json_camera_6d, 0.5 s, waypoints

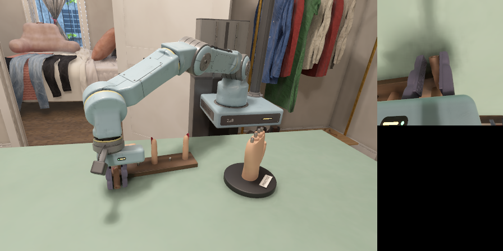R -184 140 556, 0 96 27, -95 9 -31, 22. Camera 1178, 4 -92 -40
{"arm": {"position": [-0.184, 0.140, 0.556], "rotation": [0.325, 0.256, -0.910, -0.946, 0.086, -0.313], "gripper": 0.022}}

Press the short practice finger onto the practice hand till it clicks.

{"arm": {"position": [-0.182, 0.141, 0.557], "rotation": [0.326, 0.256, -0.910, -0.946, 0.085, -0.314], "gripper": 0.000}}
